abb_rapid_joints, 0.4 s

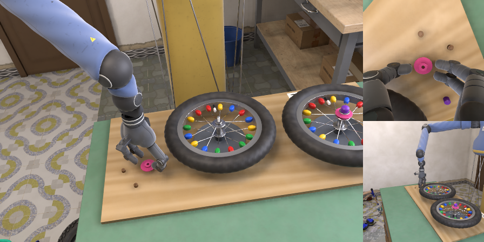R joints 83 47 -122 98 -53 -10 -85, 684 -359 38, 0 1 -100, -72 -69 -1, 48, tips 0 -36 159, 15 34 160, -15 35 160. Torso joints 878. Camera 1360 -313 789, -74 9 -67, 22 97 -11
MoveAbsJ [83.1,47.5,-122.1,98.0,-53.2,-9.8,-85.0], vmax, fine, tool0;
g_MoveTo 48.3;
Set_thumb [0.0,-36.4,158.9];
Set_index [15.2,34.2,159.9];
Set_middle [-15.2,34.6,159.8];
Set_torso [877.5];

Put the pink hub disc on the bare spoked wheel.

MoveAbsJ [82.2,46.8,-122.3,97.2,-52.4,-10.1,-86.6], vmax, fine, tool0;
g_MoveTo 48.0;
Set_thumb [0.0,-36.5,158.8];
Set_index [15.2,34.3,159.7];
Set_middle [-15.2,34.7,159.7];
